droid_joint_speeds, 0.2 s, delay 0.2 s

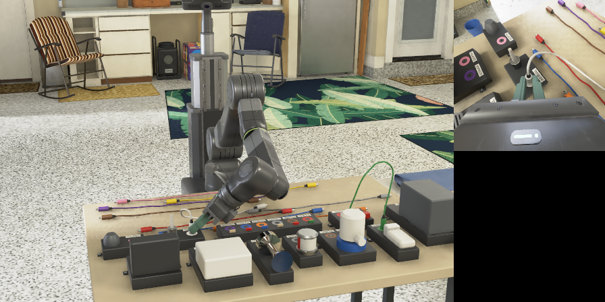R joints 4 60 51 -40 92 123, 657 -241 50, -36 -62 -70, -86 51 0, 13. Torso joints 328. Base. Camera 2094 -544 710, -92 25 -30, 27 96 -1

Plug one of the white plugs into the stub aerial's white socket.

[0.01, -0.01, 0.01, 0.01, -0.01, 0.00, 0.79, 0.001, 0.000, 0.000, 0.00]
